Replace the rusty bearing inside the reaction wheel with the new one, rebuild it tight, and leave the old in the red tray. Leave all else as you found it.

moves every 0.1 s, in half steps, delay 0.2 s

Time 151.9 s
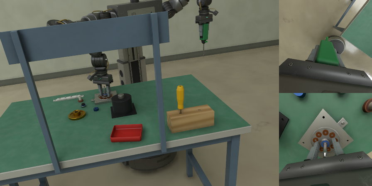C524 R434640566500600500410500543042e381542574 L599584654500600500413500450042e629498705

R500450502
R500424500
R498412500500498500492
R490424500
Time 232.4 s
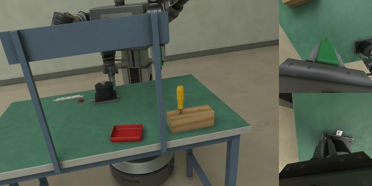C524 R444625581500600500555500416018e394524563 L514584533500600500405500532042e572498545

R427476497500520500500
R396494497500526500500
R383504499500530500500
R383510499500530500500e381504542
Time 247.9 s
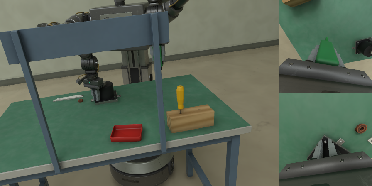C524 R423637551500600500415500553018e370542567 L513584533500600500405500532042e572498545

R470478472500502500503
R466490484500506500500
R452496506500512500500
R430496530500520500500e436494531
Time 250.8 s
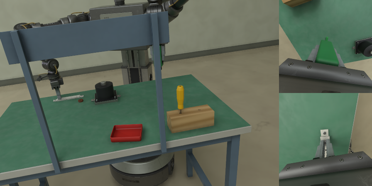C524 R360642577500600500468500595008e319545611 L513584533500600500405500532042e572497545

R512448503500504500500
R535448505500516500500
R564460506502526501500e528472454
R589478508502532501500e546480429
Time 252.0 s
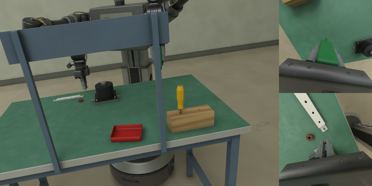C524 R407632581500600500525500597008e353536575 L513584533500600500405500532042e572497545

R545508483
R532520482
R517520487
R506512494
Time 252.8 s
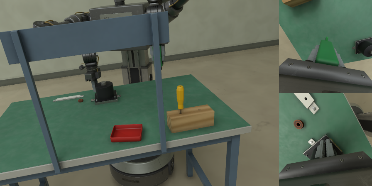C524 R419636577500600500531500595008e365540569 L513584533500600500405500532042e572498545

R502510501
R502512501
R499510502
R499508502
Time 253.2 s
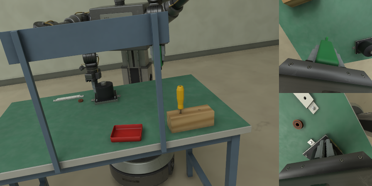C524 R419637577500600500531500595008e365542569 L513584533500600500405500532042e572498545

R499508502
R500508500
R500508500
hold
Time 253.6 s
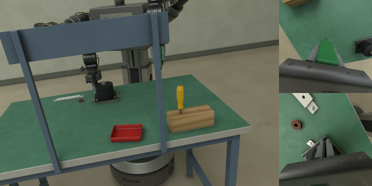C524 R419639577500600500531500595008e365544569 L513584533500600500405500532042e572498545

hold
hold
R499500502500500500510 L472494507500520500500
R499496502 L442490511500542500500
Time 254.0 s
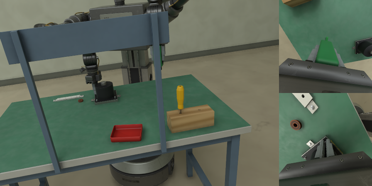C524 R419640577500600500531500595008e365544569 L513584533500600500405500532042e572498545

R499474502 L410484517500564500500
R499444502e502444501 L393482521500578500500
R499418502e499418506 L385482523500584500500e388466480
R502404501499498497482 L385482523499584502500e386470487
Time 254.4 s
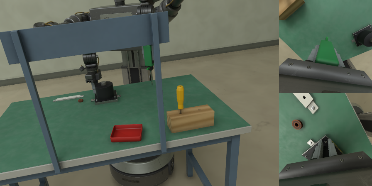C524 R418634577500600500531500595018e365539569 L497582536500600500427500568042e556493540

R506410499494482487500 L385482523499584502500e387474494
R508426495488462474500 L386482522499584502500e390478500
R511434490476440459500 L384482521500582500500e391482506
R513430482464426448500 L387482520500580500500e396484513
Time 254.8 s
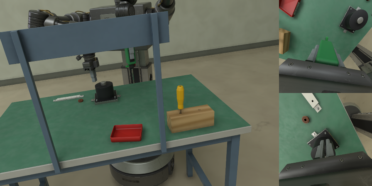C524 R420616576510599496518502598000e357524575 L473579541500600500480500598042e531487538

R517428473452420447500 L407486518500568500500e413488515
R521428461443422448500 L432488515499550502500e437492515
R527436448433428452500 L468494506499526502500e469496509
R528444435425434454500 L494498501e491498504
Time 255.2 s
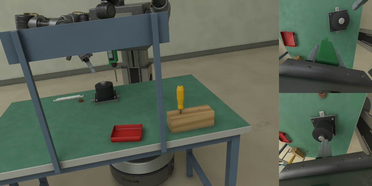C524 R423601571550585483471535589000e330533596 L453576545501600500528500596042e513484541

R527452430418442457500 Le502498501
R522458429415450459500
R516468444427466467500
R519478458446480476500
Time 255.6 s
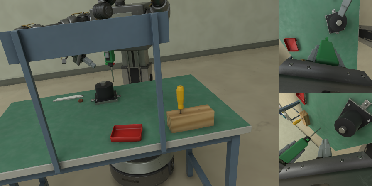C524 R429590557581551473460584537000e319552611 L452576545500600500531500595042e512484542

R543488468471490487500
R567496471
R570500477 L504498498
R558502482e535506451
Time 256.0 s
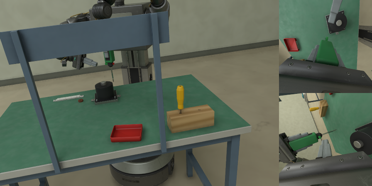C524 R436587550589534470467594510000e323561607 L452576545500600500531500595042e511484542

R542500488e527502463
R529500492e521502473
R517500496e511502486
R506500499
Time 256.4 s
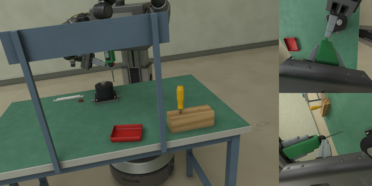C524 R446587546589534470467594511000e329562598 L452576544500600500531500595042e511484542

R492500505
R480500509
R469500512
R467500512
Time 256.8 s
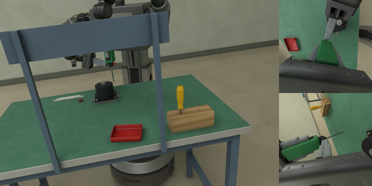C524 R445587547589534470467594511000e328562600 L452576544500600500531500595042e512484542

R479500508
hold
hold
hold
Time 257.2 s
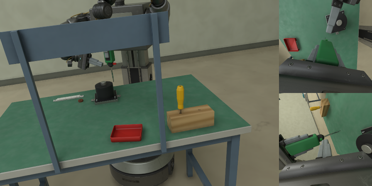C524 R440587549589534470467594511000e326561604 L452576545500600500531500595042e512484542

hold
R473506509504500509540
R446512519508500521540
R422518527511500532540
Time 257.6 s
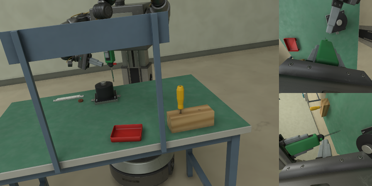C524 R437588549587539471463592512009e325560604 L452576544500600500531500595042e512484542

R405524536513500541532e470420533
R397526538515500544500e473420533
R393526537516500547500 L501498506500496500500
R390526538516500547500 L503510523500476500500
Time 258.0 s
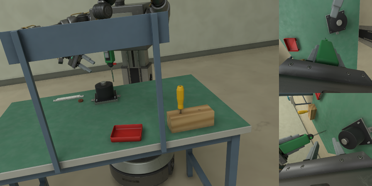C524 R420592556575561475442579519048e318546612 L452576545500600500531500595042e512484542

R389526540516500547500 L503526544500450500500
R392524539517500545500 L512538568500424500500
R389522540516500547500 L520546585502406501500e480522490
R389520540516498547500e503452507 L508550590502396501500e458522495
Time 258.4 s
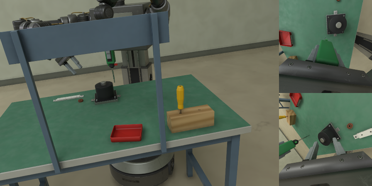C524 R397598564551584483420554527048e316535618 L453581553500600499498501600042e510487540

R389520540517498548500e506452501 L488552589503392499500e427526504
R387522539517500548500e511444497 L460552584501392498500e403530513
R390520538515500544500e517438496 L445548574501398498500e396534521
R408514531512500538500e517442496 L453538561500416500500e416528522
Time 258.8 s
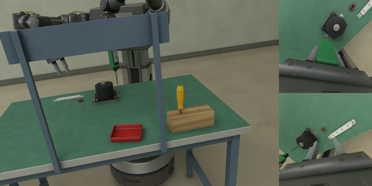C524 R374602572520598493407521531048e317525619 L451592571500600500430500571042e496493540

R435508521508500529500e516456493 L475528545500438500500e443522517
R469504512e511476493 L492514525501466503500e473514509
R492500505503500507500e505490496 Le492502502
R500500500 L500498500500498500500
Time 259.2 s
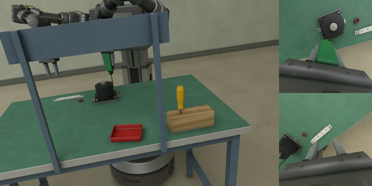C524 R359604577501600499405501532048e319516619 L444599581500600500405500533042e482498544

hold
hold
L500502500
R502498501 L503508499
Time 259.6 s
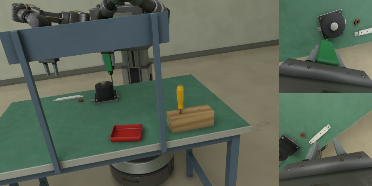C524 R359605577500600500405500532048e320516618 L444599581500600500405500532042e482498544

L503514499
L501518498
L500520500
L499518502
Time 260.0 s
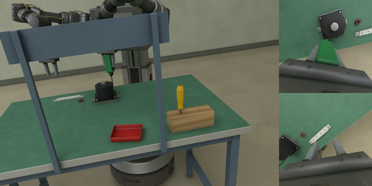C524 R360604577500600500405500532048e320516618 L445602581500600500405500532042e481500543

L499512502
L500514500
hold
hold
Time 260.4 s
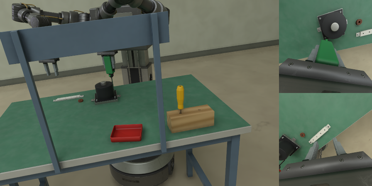C524 R360604577500600500405500532048e320516618 L444603581501600499405501532042e480501543

hold
hold
hold
hold
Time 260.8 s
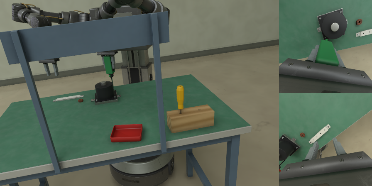C524 R360604577500600500405500532048e320516618 L444603581501600499405501532042e480501543

hold
L500512500
hold
hold
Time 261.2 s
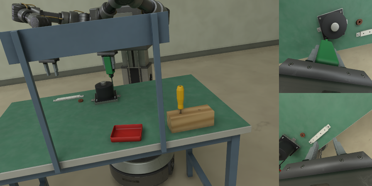C524 R360604577500600500405500532048e320516618 L444603581501600500405501532042e480501543

hold
hold
L500512500
hold
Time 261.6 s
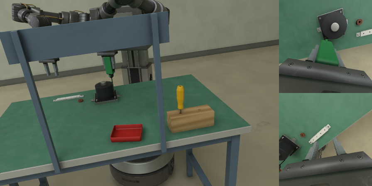C524 R360604577500600500405500532048e320516618 L444604581501600499405501532042e480501543

L500512500
hold
L500512500
hold
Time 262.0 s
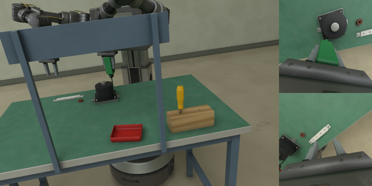C524 R360604577500600500405500532048e320516618 L444604581501600499405501532042e480502543

L500512500
hold
L500514500
hold
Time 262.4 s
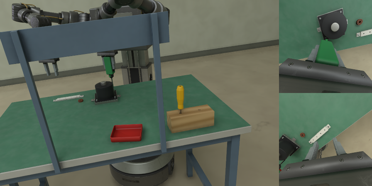C524 R360604577500600500405500532048e320516618 L444604581501600499405501532042e480502543

hold
hold
hold
hold
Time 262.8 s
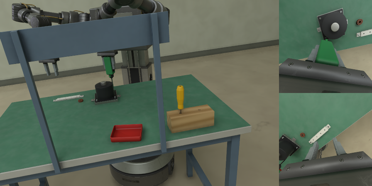C524 R360604577500600500405500532048e320516618 L444604581501600499405501532042e479502543

hold
hold
hold
hold
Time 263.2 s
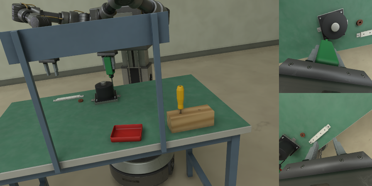C524 R360604577500600500405500532048e320516618 L444604581501600499405501530042e479502543

hold
hold
L500512500
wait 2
L500504500502500501500
L500498500502496501500
L500492500502494501500
